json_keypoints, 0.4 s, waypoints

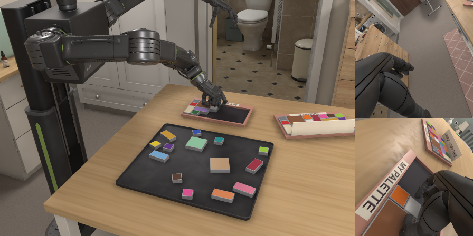R 546 49 865, 0 0 -100, 98 -19 0, 19, tips 14 17 90, 14 61 91, 5 38 53, -9 36 47, -18 35 43. L 539 359 1091, 0 0 -100, -98 -20 0, 81, tips 13 10 103, 18 -89 104, 3 -90 105, -11 -90 102, -24 -88 86. Base. Camera 704 -1089 1496, -22 83 -50, 97 23 -5
{"right": {"points": [545.8, 49.1, 985.5, 526.7, 52.5, 865.5, 565.3, 45.1, 865.5], "thumb": [14.0, 17.3, 90.1], "index": [13.9, 60.7, 91.2], "middle": [5.2, 37.6, 53.0], "ring": [-8.6, 35.8, 47.2], "little": [-18.3, 35.0, 43.0]}, "left": {"points": [539.2, 358.7, 1211.4, 489.8, 349.1, 1091.4, 588.3, 369.4, 1091.3], "thumb": [12.7, 10.3, 103.3], "index": [17.7, -89.0, 104.3], "middle": [3.3, -89.5, 105.2], "ring": [-10.5, -90.1, 102.1], "little": [-23.7, -87.9, 85.7]}, "base": [0.0, 0.0, 0.000]}

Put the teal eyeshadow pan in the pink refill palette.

{"right": {"points": [553.4, 14.7, 1019.1, 534.2, 18.2, 899.1, 573.0, 10.8, 899.1], "thumb": [14.0, 17.1, 90.3], "index": [13.9, 61.4, 91.1], "middle": [5.2, 36.6, 59.4], "ring": [-8.6, 33.8, 52.4], "little": [-18.4, 33.0, 48.2]}, "left": {"points": [539.0, 358.8, 1211.4, 489.6, 349.2, 1091.4, 588.1, 369.5, 1091.4]}, "base": [-0.2, 0.0, 0.000]}
